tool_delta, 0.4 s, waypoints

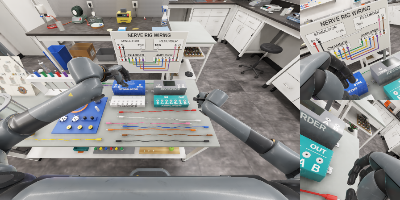R 332 579 417, 1 100 -1, 27 1 96, 0, tips 18 34 105, 25 56 105, 6 44 73, -13 41 65. L -119 362 400, 37 92 12, -4 14 -99, 23, tips 17 -27 123, 25 -66 124, 6 -67 124, -13 -40 66. Base. Head 0 52. Camera 662, 0 79 62, 100 0 0

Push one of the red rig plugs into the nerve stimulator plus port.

R500500521500500500509t499495503i501508503m500500503r500500502 L577513560505513502504t500503501i500498500m500498501r500500501 B500500500
